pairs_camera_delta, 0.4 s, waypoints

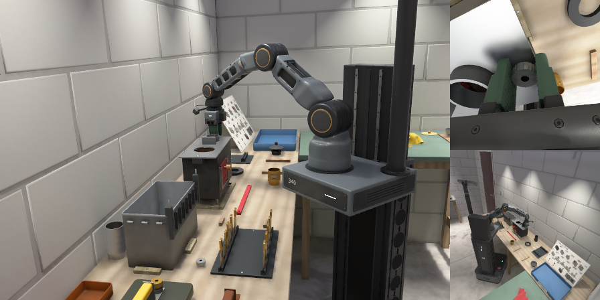R -40 -71 1698, 5 97 26, 39 -25 88, 25. Base. Camera 594, -4 -97 -26

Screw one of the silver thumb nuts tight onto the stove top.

rotation rx=+0.0 ry=-4.4 rz=-1.0 grip=+15
